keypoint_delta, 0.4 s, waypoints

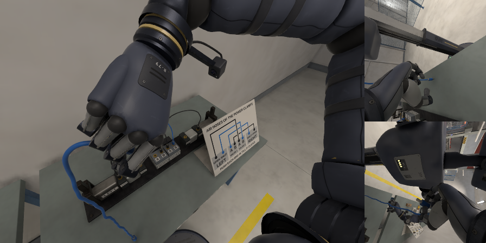R -94 161 101, -68 72 -15, 23 1 -97, 2, tips 18 34 106, 19 58 108, 6 45 63, -10 43 56, -22 42 51. L -347 586 -11, 26 88 39, -85 2 52, 16, tips 17 -25 106, 17 -69 108, 6 -44 74, -10 -40 66, -21 -39 60. Base. Camera 745, 0 71 70, 100 0 0

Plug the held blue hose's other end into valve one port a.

R500500501501500497499500505t501516490i502486492m500499500r500500500l501500500 L500500500502500499495501504i500500500m499500499r500500499l500500500
